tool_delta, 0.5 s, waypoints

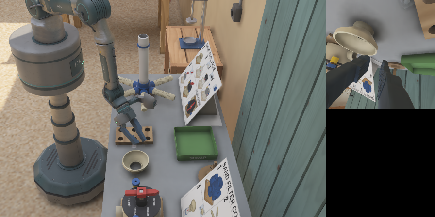R -58 1082 1039, 55 60 -58, 73 0 69, 24. Base. Camera 1192, 2 65 76, 100 -3 0

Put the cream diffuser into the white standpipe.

R492490546503501503499 B500500500
